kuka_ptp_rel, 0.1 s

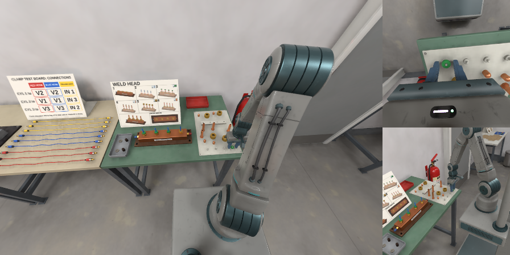R joints 20 24 0 133 -1 23 -20, 401 -120 20, 0 0 -100, -3 100 0, 34. Torso joints 497. Base. Head -2 50. Camera 1 147 678, 65 -3 -76, -4 -100 0

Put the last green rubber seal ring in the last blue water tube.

GRIP(0.0)
